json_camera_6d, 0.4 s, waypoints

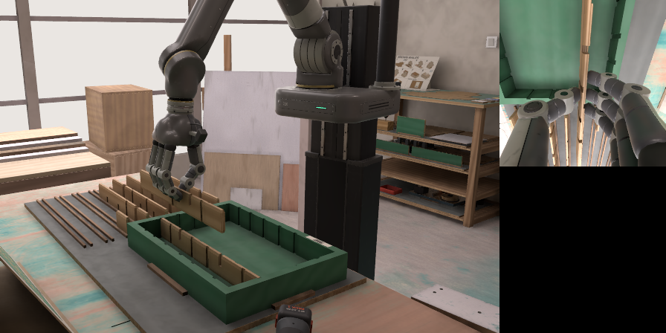R -168 50 1197, -7 98 20, -81 6 -58, 3, tips 0 -14 175, 30 12 178, 0 12 177, -30 12 178. Base. Camera 502, 0 -97 -25
{"arm": {"position": [-0.168, 0.050, 1.197], "rotation": [0.581, 0.202, -0.789, -0.811, 0.063, -0.581], "gripper": 0.003, "thumb": [0.000, -0.014, 0.175], "index": [0.030, 0.012, 0.178], "middle": [0.000, 0.012, 0.177], "ring": [-0.030, 0.012, 0.178]}, "base": [0.000, 0.000, 0.000]}

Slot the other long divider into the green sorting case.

{"arm": {"position": [-0.028, 0.084, 1.133], "rotation": [0.588, 0.200, -0.784, -0.806, 0.065, -0.588], "gripper": 0.000, "thumb": [0.000, 0.012, 0.161], "index": [0.030, -0.001, 0.172], "middle": [0.000, -0.001, 0.172], "ring": [-0.030, -0.002, 0.172]}, "base": [0.000, 0.000, 0.000]}
